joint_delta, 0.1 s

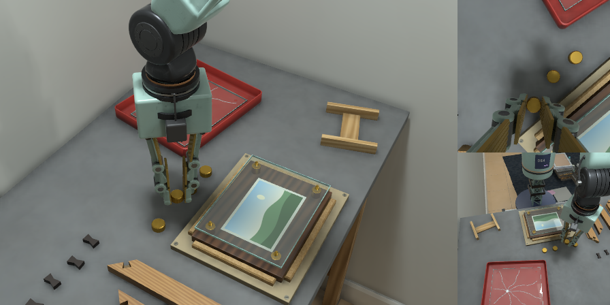R joints 5 51 93 0 36 -135, 876 -72 62, 1 0 -100, -77 -64 0, 24. Torso joints 168. Camera 456 507 808, 35 -65 -68, -87 -49 2

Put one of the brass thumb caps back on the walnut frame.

R496470529498507408476
